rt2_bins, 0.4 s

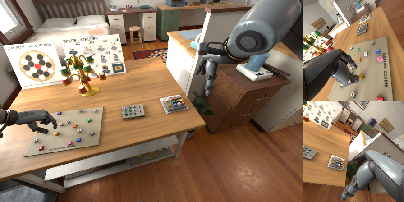R 493 -154 1142, 0 0 -100, 100 0 0, 96, tips 17 -13 122, 29 106 124, 6 107 125, -18 107 121. L 424 524 877, 2 -5 -100, -80 60 -4, 9, tips 16 -28 124, 25 -64 125, 6 -44 75, -13 -40 67. Camera 130 6 1405, 69 5 -72, 7 -100 0

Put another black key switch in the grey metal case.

0 128 128 128 128 128 128 0 128 128 128 128 128 128 128 128 128 128 128 128 99 185 115 128 126 140 229 128 128 128 128 128 128 128 128 128 128 128 128
